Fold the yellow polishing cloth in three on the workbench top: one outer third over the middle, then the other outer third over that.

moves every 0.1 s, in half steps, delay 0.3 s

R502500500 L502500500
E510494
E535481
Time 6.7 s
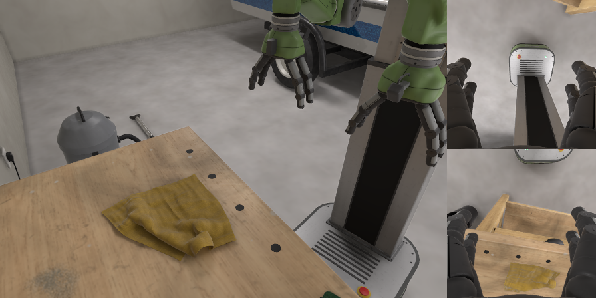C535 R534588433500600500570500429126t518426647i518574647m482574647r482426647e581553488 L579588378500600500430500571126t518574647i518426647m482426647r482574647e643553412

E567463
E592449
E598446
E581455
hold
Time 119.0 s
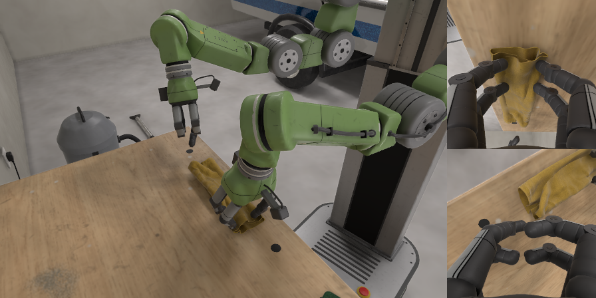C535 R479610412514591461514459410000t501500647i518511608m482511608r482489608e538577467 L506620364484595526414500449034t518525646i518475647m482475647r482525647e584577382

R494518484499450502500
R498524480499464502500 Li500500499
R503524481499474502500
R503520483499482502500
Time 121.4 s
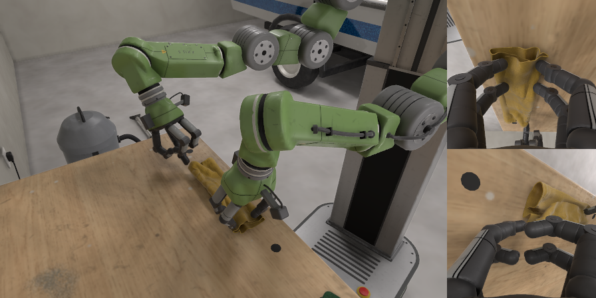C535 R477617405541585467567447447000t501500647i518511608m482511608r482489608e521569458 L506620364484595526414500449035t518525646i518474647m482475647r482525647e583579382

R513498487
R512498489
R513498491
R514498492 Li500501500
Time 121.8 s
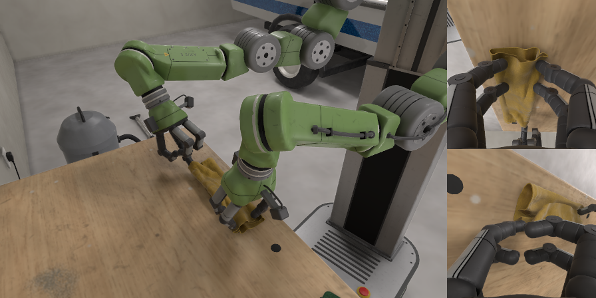C535 R479618402543584466565445447000t501500647i518511608m482511608r482489608e522570458 L506620364484595526414500449035t518525646i518474647m482475647r482525647e583579382

R514498492
R514498492
hold
hold
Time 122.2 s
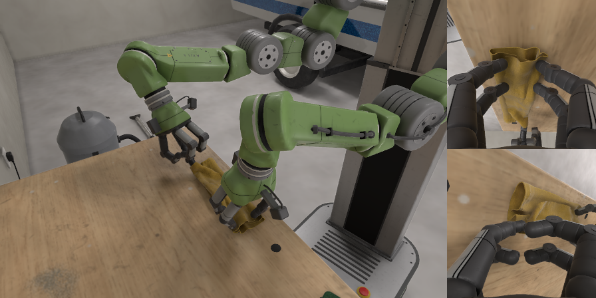C535 R481618400543584466565445447000t501500647i518511608m482511608r482489608e524571457 L506620364484595526414500449035t518525646i518474647m482475647r482525647e583579382

hold
R500502500
R497508501
R496510502
R497508505
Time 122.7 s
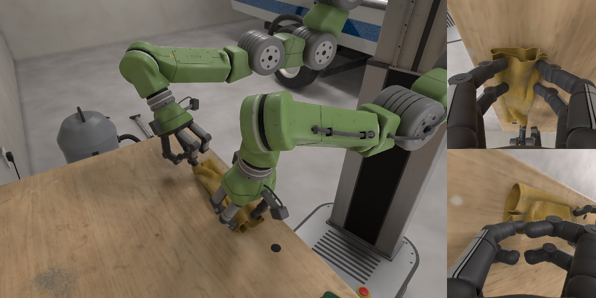C535 R483618399543584466565445447000t501500647i518511608m482511608r482489608e524572457 L506620364484595526414500449034t518525646i518475647m482475647r482525647e583579382

R500504504
hold
Li500499500
hold
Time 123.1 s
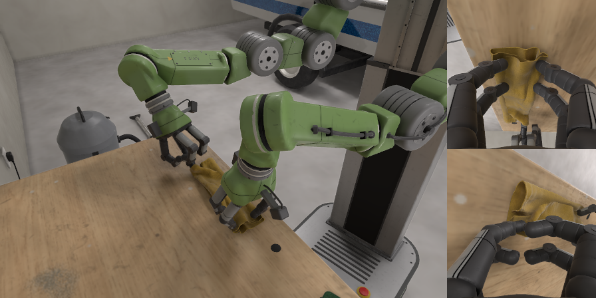C535 R481620400543584466565445447000t501500647i518511608m482511608r482489608e524572456 L506620364484595526414500449034t518525646i518475647m482475647r482525647e583579382

R503498499500502500500
R499496497500504500500
R497494493500506500500
R496490491499506502500
R500490488500508500500
R506492490498508499500
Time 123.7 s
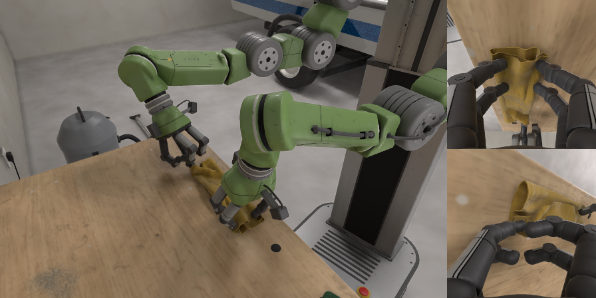C535 R481620400542584465564445447000t501500647i518511608m482511608r482489608e523573457 L506620364484595526414500449035t518525646i518474647m482475647r482525647e583579382

R511494490
R513494491498502499500
R513494491 Li500501500
R514492492
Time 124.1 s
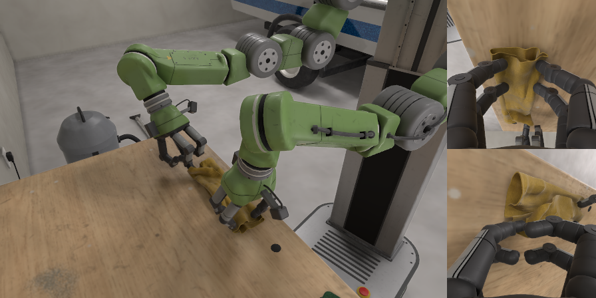C535 R480618397541583463561445444000t501500647i518511608m482511608r482489608e523574456 L506620364484595526414500449035t518525646i518474647m482475647r482525647e583579382

R515492495
R511494498
Li500500501
Li500499500
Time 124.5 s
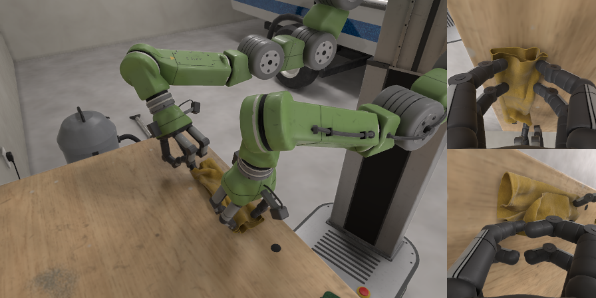C535 R482618396541583462560444443000t501500647i518511608m482511608r482489608e525574456 L506620364484595526414500449034t518525646i518475647m482475647r482525647e583579382

hold
R503498502
R509498501
R513498501500502500500
R517498503
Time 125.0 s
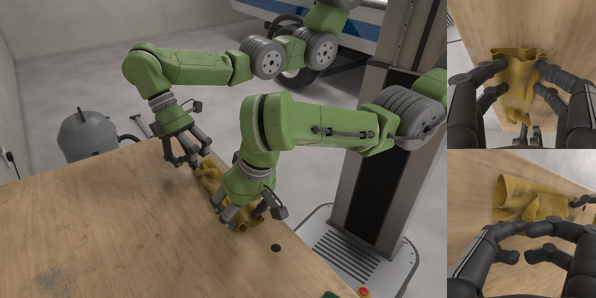C535 R483617395541583462560444443000t501500647i518511608m482511608r482489608e525575456 L506620364484595526414500449035t518525646i518474647m482475647r482525647e583578382

R517500503500502500500
R516498505500502500500
R515498507500504500500
R514496509
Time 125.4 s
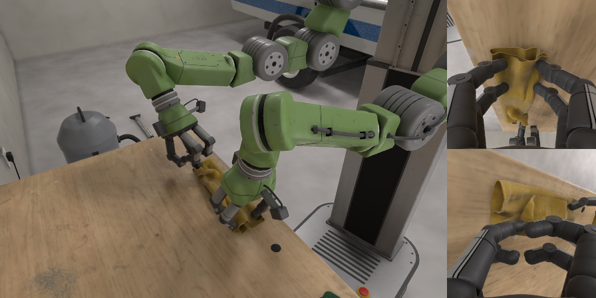C535 R485617396541583461560444443000t501500647i518511608m482511608r482489608e527576457 L506620364484595526414500449035t518525646i518474646m482475647r482525647e583579382

R514496509500504500500 Li500501500
R514496509
R512494507500504500500
R508496505
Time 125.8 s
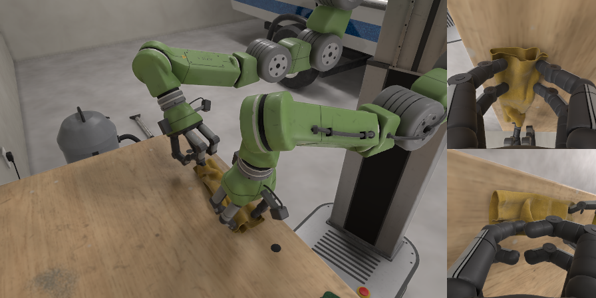C535 R488617397540583460559444442000t501500647i518511608m482511608r482489608e530578458 L506620364484595526414500449035t518525646i518474646m482475647r482525647e583579382

hold
hold
hold
Li500499500
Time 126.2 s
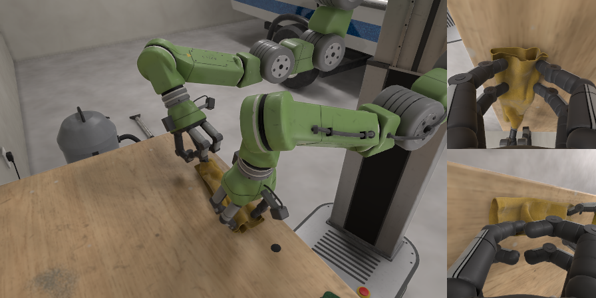C535 R489617398539583460557444440000t501500647i518511608m482511608r482489608e532579460 L506620364484595526414500449034t518525646i518475646m482475647r482525647e583578382

hold
R505496496502500504500
R508494491506500506500
R510494488507500507500
R510496488509500508500
R509500489508500510500
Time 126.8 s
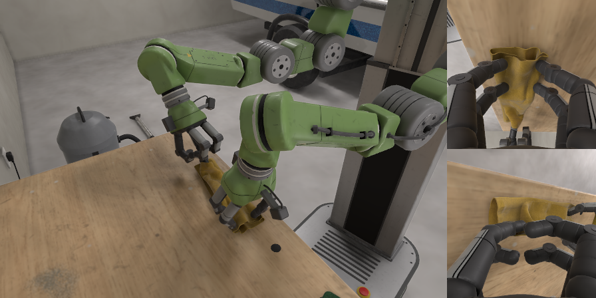C535 R489616398538584460558445440000t501500647i518511608m482511608r482489608e532579460 L506620364484595526414500449035t518525646i518474646m482475647r482525647e583578382

R508502491508500510500
R508506495511500509500
R507508497511500509500 Li500501500
R504512500509500508500
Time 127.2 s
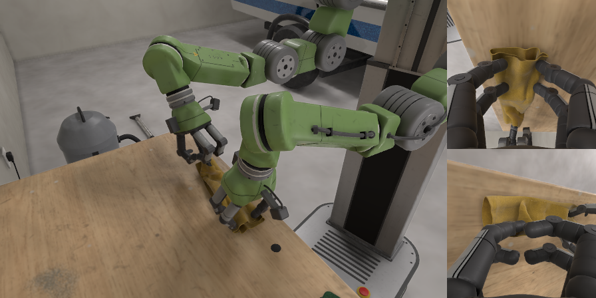C535 R490616395533588465561452437000t501500647i518511608m482511608r482489608e534578457 L506620364484595526414500449035t518525646i518474646m482475647r482525647e583578382

R503510502507500507500
R503506502504500505500 Li500500501
hold
hold
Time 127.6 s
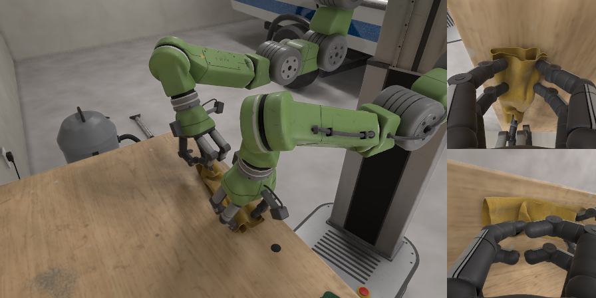C535 R491619395527592471564460434000t501500647i518511608m482511608r482489608e536579456 L506620364484595526414500449034t518525646i518475646m482475647r482525647e583579382

hold
R502500504503500502500 Li500499500
R502502508504500505500 Li500499499
R500502512504500505500
R499500513
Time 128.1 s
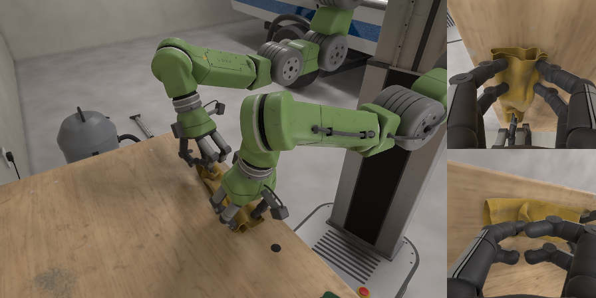C535 R491619395526593473564462433000t501500647i518511608m482511608r482489608e537579456 L506620364484595526414500449034t518525646i518475647m482475647r482525647e583578382

R499498513503500502500
R500498514503500502500
R499498516503500502500
R499498516502500504500
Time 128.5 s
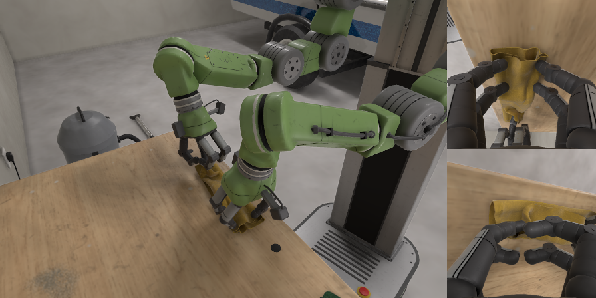C535 R490620397524594475565465432000t501500647i518511608m482511608r482489608e537579456 L506620364484595526414500449035t518525646i518474646m482475647r482525647e583578382

R500498514502500504500
R500498514503500502500
R502498515503500502500
R503500514
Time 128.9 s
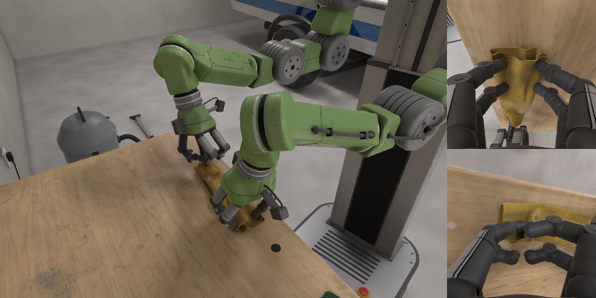C535 R490620400522595477566468432000t501500647i518511608m482511608r482489608e538579457 L506620364484595526414500449035t518525646i518474646m482475647r482525647e583579382

R502498508
hold
hold
hold
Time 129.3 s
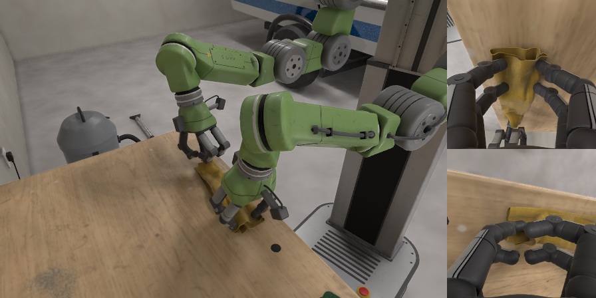C535 R489620403520595478566470431000t501500647i518511608m482511608r482489608e539579459 L506620364484595526414500449035t518525646i518474646m482475647r482525647e583579382

R498492506498498499500
R493488512496498495500
R485486516493496493500
R481488519491494492500
R478492517491490492500
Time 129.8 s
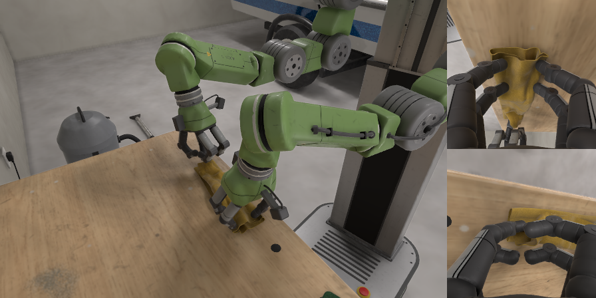C535 R489620404521595478566470431000t501500647i518511608m482511608r482489608e539578459 L506620364484595526414500449035t518525646i518474646m482475647r482525647e583579382

R474494512492490490500
R471494505492490490500e454472494
R469496500491490492500e453474492
R471498493491490492500e456476491
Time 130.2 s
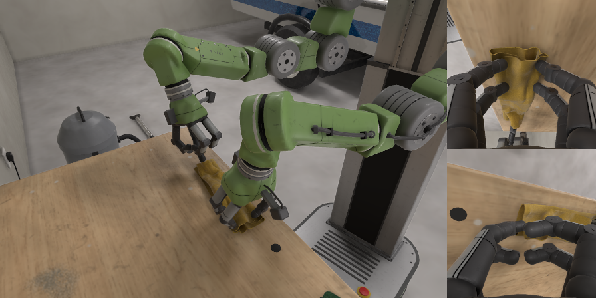C535 R485617407527593474567462436000t501500647i518511608m482511608r482489608e534575460 L506620364484595526414500449035t518525646i518474646m482475647r482525647e583579382

R475502491493492493500
R477500488496494495500 Li500501501
R482500487497496498500
R492498490497498498500
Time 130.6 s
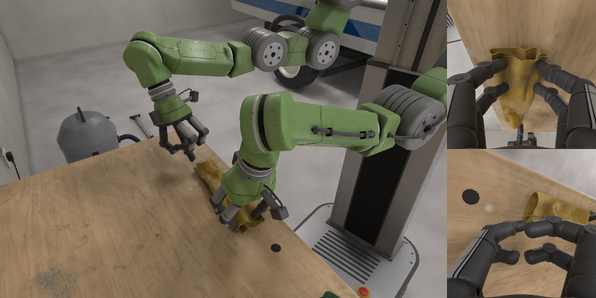C535 R479617407536589471569454444000t501500647i518511608m482511608r482489608e526570459 L506620364484595526414500449035t518525646i518474646m482475647r482525647e583578382

R499500497
hold
hold
R507480500504510505500 Li500500499
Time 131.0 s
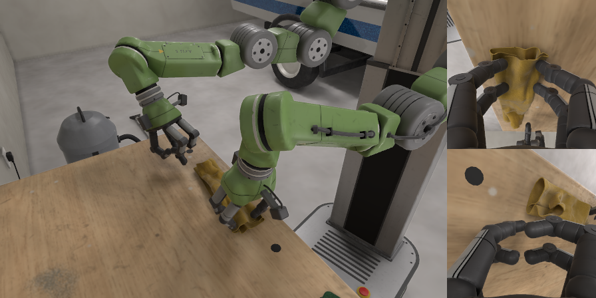C535 R475617404540587470569450448000t501500647i518511608m482511608r482489608e520567457 L506620364484595526414500449035t518525646i518474647m482475647r482525647e583578382

R512464500506522509500
R519454500510534511500
R524454499511540512500
R528458497514546511500
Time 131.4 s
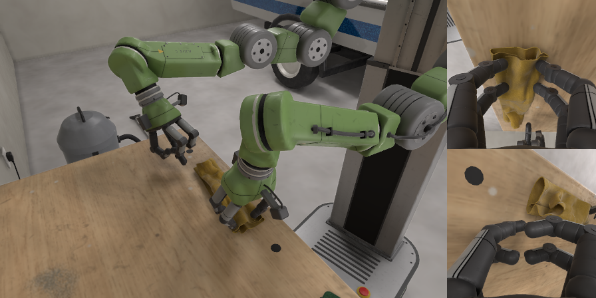C535 R475617405539587469568451446000t501500647i518511608m482511608r482489608e520568457 L506620364484595526414500449034t518525646i518475647m482475647r482525647e583578382

R532468494518552509500
R536476492518552505500 Li500500501
R538480489521552501500
R540482485521552497500e530486486 Le498500499
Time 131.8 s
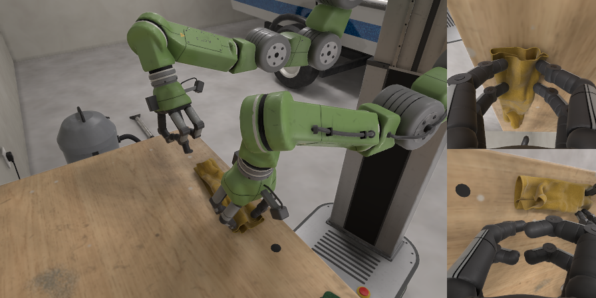C535 R479607404520593468550463422000t501500647i518511608m482511608r482489608e533573459 L506620364484595526414500449034t518525646i518475646m482475647r482525647e583578382

R541484484522550495500e525476483 Le498502499
R543490485521548492500e519476481 Le498502499
R540492485520544491500
R535496486516536489500
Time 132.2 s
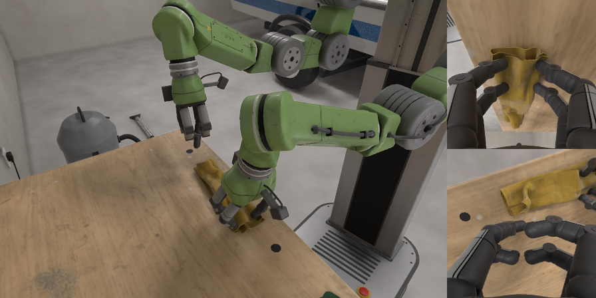C535 R485604402510596475522474406000t501500647i518511608m482511608r482489608e538573458 L506620364484595526414500449034t518525646i518475647m482475647r482525647e583578382

R528496489513530491500
R518498495506518494500e503484492 Le498500499
Re499490497 Li500499499
hold
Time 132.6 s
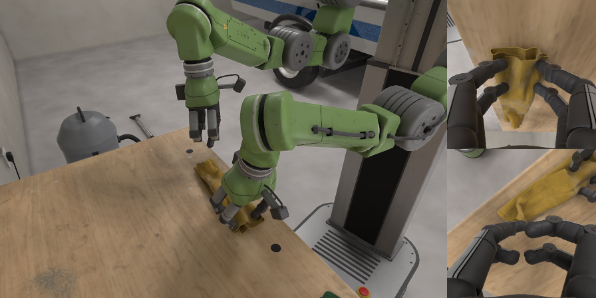C535 R492602399509599486491487401000t501500647i518511608m482511608r482489608e542569454 L506620364484595526414500449034t518525646i518475647m482475647r482525647e583579382

hold
Ri500500501m500500501r500500501
Rt502490503i500503511m500503511r500497511 Li500500501
Rt506467507i500520531m500520531r500480531
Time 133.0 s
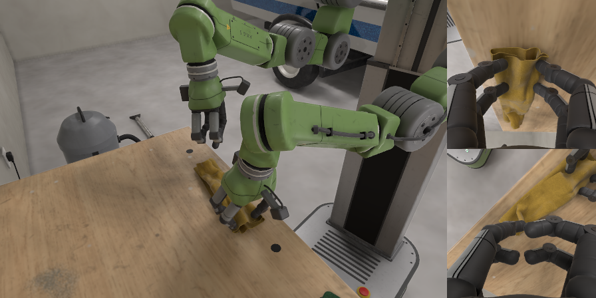C535 R494602399511599488483490402000t501500647i518511608m482511608r482489608e543567454 L506620364484595526414500449035t518525646i518475646m482475647r482525647e583579382

Rt511446504i500546537m500546537r500454537
Rt514446498i500555524m500555524r500445524
Rt509461494i500538508m500538508r500461508
Rt506478494i500521499m500521499r500479499
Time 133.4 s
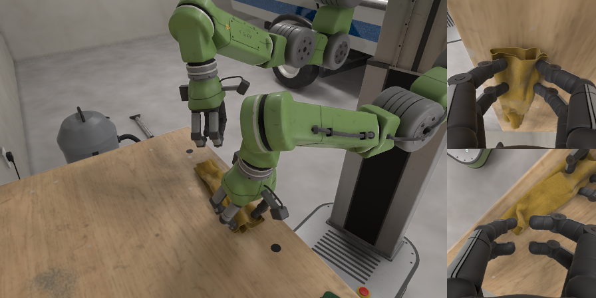C535 R494602399511599488483490402029t505478653i518522632m482522632r482478632e543567454 L506620364484595526414500449035t518525646i518474647m482475647r482525647e583579382

Rt503490496
Ri500504499m500504499
Rt501502499i500498499m500498499r500502499
Rt501509500i500492500m500492500r500509500
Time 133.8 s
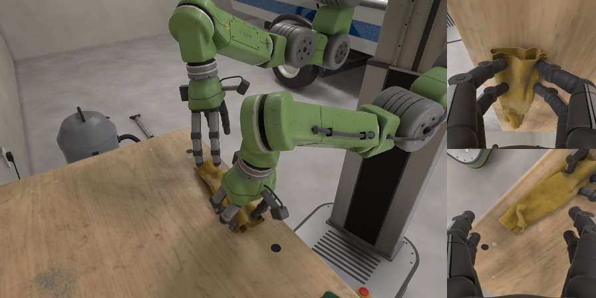C535 R494602399511599488483490402126t517428648i518572647m482572647r482428647e543567454 L506620364484595526414500449035t518525646i518474647m482475647r482525647e583579382

R503500502t501513500i500488500m500489500r500511500
R504502500t500511500i500489500m500489500r500511500
R504502500t500507500i500489500m500489500r500511500
R503502499t500505500i500489500m500489500r500511500
R502502501t500504500i500489500m500489500r500511500
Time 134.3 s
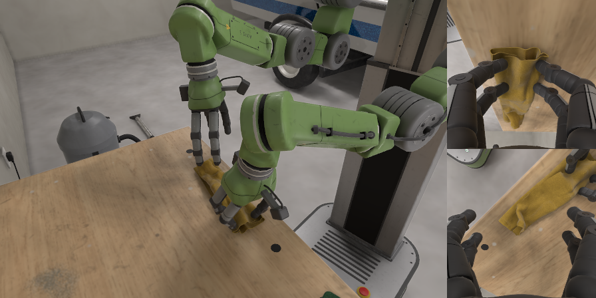C535 R494602399511599488483490402114t518435647i518565647m482566647r482435647e543567454 L506620364484595526414500449035t518525646i518474647m482475647r482525647e583579382

R502502501t500506500i500489500m500489500r500511500
R503502502t500507500i500489500m500489500r500511500
R504502500t500508500i500489500m500489500r500511500 Li500500499
R504502500t500509500i500488500m500489500r500512500
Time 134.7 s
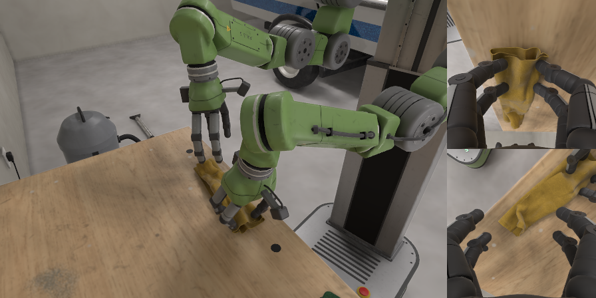C535 R494603399511599488483490402092t518444647i518552647m482552647r482448647e543568454 L506620364484595526414500449035t518525646i518475647m482475647r482525647e583579382

R503502499t500509500i500488500m500488500r500512500
R502502501t500509500i500488500m500488500r500512500
R502502501t500509500i500494500m500489500r500506500 Li500500501
R503502502t500512500i500494500m500494500r500506500
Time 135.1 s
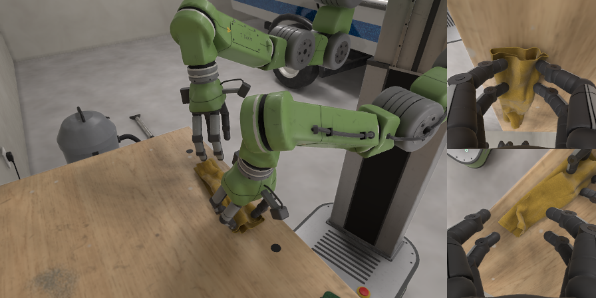C535 R495604399511599488483490402069t518453647i518538647m482539647r482462647e543568454 L506620364484595526414500449035t518525646i518475646m482475647r482525647e583579382

R504502500t500512500m500496500
R504502500t500503499i500493498m500493498r500508498
Rt500512496i500480493m500480493r500520493
R502502501t500503499i500497499m500498499r500503499
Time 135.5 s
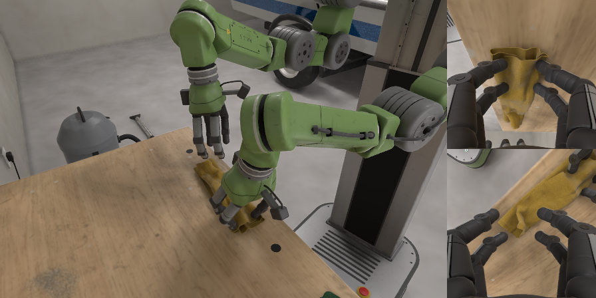C535 R494605399511599488483490402046t518466647i518528647m482526647r482472647e543569454 L506620364484595526414500449035t518525646i518474647m482475647r482525647e583579382

R502502501t500509498i500492498m500493498r500508498
Rt500498502i500510503m500511503r500490503
R504502500
hold
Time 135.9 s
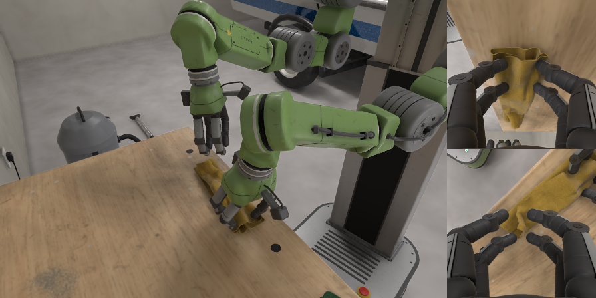C535 R495605398511599488483490402021t518478645i518514643m482514643r482486643e543569454 L506620364484595526414500449035t518525646i518475647m482475647r482525647e583579382

R504502500r500496501
R502502501
hold
R502502501
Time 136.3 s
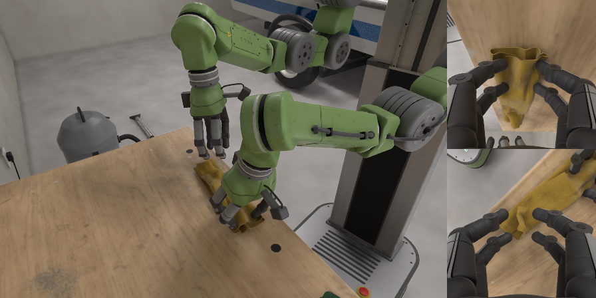C535 R495606398511599488483490402031t518476646i518523646m482523646r482477646e543570454 L506620364484595526414500449035t518525646i518475647m482475647r482525647e583579382

hold
R504502500
R504502500
hold
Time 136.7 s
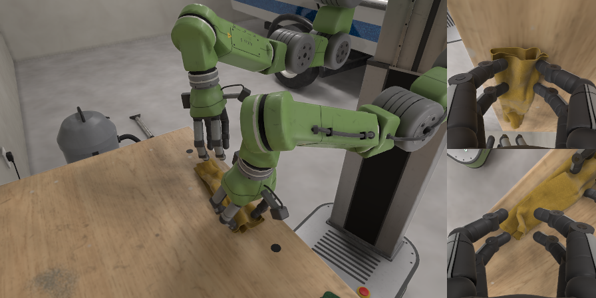C535 R495607398511599488483490402032t518476647i518524646m482524646r482476646e543571454 L506620364484595526414500449035t518525646i518475647m482475647r482525647e583579382

R502500501
hold
hold
Li500499500
